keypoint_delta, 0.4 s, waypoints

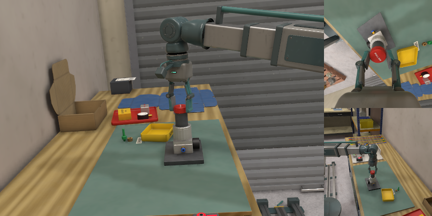R 35 281 1033, 0 100 0, -86 0 51, 43. Camera 447, -2 26 96, 100 8 0

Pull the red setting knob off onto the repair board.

R500479500491501505509501495
